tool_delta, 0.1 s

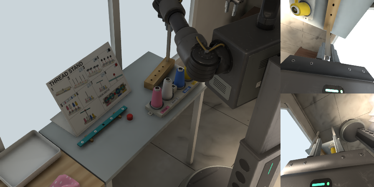R 490 982 1722, 0 100 0, 65 0 -76, 38. L 158 1040 1650, 9 98 15, -87 0 50, 16. Camera 1309, 0 68 74, 100 0 0

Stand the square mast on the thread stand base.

R500500500500500500500 L498500493499500500493
